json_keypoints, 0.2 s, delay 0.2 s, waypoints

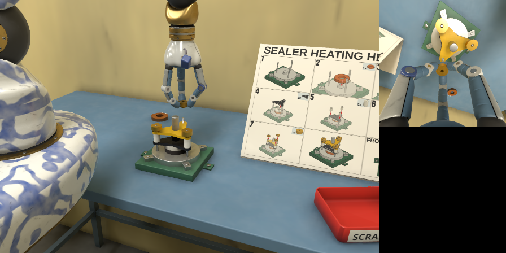R 424 -148 145, 0 0 -100, 2 100 0, 20, tips 0 -19 146, 16 9 146, -15 9 146. Base. Camera -280 -458 404, 85 35 -39, 38 -92 0
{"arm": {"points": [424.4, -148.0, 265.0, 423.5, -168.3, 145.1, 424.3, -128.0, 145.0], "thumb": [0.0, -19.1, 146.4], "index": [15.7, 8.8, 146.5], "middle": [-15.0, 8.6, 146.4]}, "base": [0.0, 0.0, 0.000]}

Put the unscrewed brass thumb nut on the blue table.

{"arm": {"points": [425.4, -144.0, 265.8, 424.2, -156.6, 145.8, 424.8, -131.2, 145.8], "thumb": [0.0, -12.6, 143.4], "index": [7.8, 3.8, 142.5], "middle": [-8.3, 4.0, 143.1]}, "base": [-0.3, -0.3, 0.000]}
